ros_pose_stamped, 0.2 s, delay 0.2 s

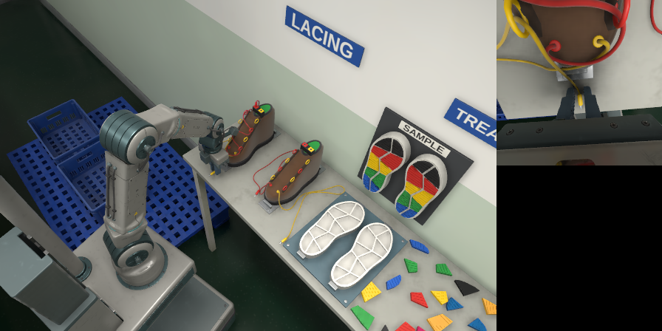R 448 6 15, 0 -1 -100, -22 -98 1, 15. Camera -97 -545 1034, 49 36 -79, 59 -80 0
pose: {position: {x: 0.4482, y: 0.0057, z: 0.0150}, orientation: {x: 0.994, y: -0.109, z: 0.000, w: 0.005}}
gripper: {position: 0.0145}

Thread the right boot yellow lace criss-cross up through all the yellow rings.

pose: {position: {x: 0.4474, y: 0.0056, z: 0.0124}, orientation: {x: 0.994, y: -0.109, z: 0.001, w: 0.005}}
